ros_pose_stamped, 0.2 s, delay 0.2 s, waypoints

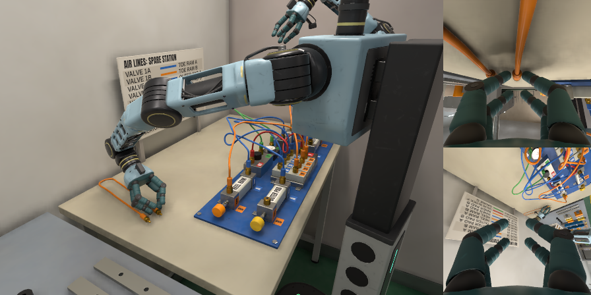R 397 -230 462, 32 56 -77, -87 50 0, 26, tips 19 -21 131, 19 21 131, -19 21 131, -19 -21 131. L 374 388 27, -79 -1 -62, 1 -100 0, 15, tips 18 15 131, 19 -17 131, -19 -14 131, -19 14 131. Base. Camera -228 712 495, 65 -64 -40, -71 -71 -2
right_pose: {position: {x: 0.3968, y: -0.2302, z: 0.4615}, orientation: {x: -0.470, y: 0.814, z: 0.173, w: 0.295}}
right_gripper: {position: 0.0262}
right_thumb: {thumb_x: 0.0187, thumb_y: -0.0209, thumb_z: 0.1307}
right_index: {index_x: 0.0186, index_y: 0.0214, index_z: 0.1307}
right_middle: {middle_x: -0.0186, middle_y: 0.0208, middle_z: 0.1307}
right_ring: {ring_x: -0.0186, ring_y: -0.0210, ring_z: 0.1305}
left_pose: {position: {x: 0.3742, y: 0.3883, z: 0.0273}, orientation: {x: 0.899, y: 0.006, z: -0.438, w: 0.002}}
left_gripper: {position: 0.0154}
left_thumb: {thumb_x: 0.0185, thumb_y: 0.0148, thumb_z: 0.1308}
left_index: {index_x: 0.0186, index_y: -0.0169, index_z: 0.1310}
left_middle: {middle_x: -0.0186, middle_y: -0.0143, middle_z: 0.1308}
left_ring: {ring_x: -0.0186, ring_y: 0.0136, ring_z: 0.1312}
base: {forward: 0.0000, left: 0.0000, turn_left: 0.000}

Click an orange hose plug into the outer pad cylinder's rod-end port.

right_pose: {position: {x: 0.3976, y: -0.2300, z: 0.4614}, orientation: {x: -0.470, y: 0.814, z: 0.173, w: 0.295}}
right_gripper: {position: 0.0265}
right_index: {index_x: 0.0186, index_y: 0.0212, index_z: 0.1306}
right_middle: {middle_x: -0.0186, middle_y: 0.0200, middle_z: 0.1305}
right_ring: {ring_x: -0.0186, ring_y: -0.0211, ring_z: 0.1305}
left_pose: {position: {x: 0.3737, y: 0.3877, z: 0.0239}, orientation: {x: 0.899, y: 0.009, z: -0.438, w: 0.006}}
left_gripper: {position: 0.0010}
left_thumb: {thumb_x: 0.0184, thumb_y: 0.0102, thumb_z: 0.1309}
left_index: {index_x: 0.0186, index_y: -0.0132, index_z: 0.1314}
left_middle: {middle_x: -0.0186, middle_y: -0.0081, middle_z: 0.1308}
left_ring: {ring_x: -0.0186, ring_y: 0.0058, ring_z: 0.1312}
base: {forward: 0.0002, left: 0.0002, turn_left: 0.001}
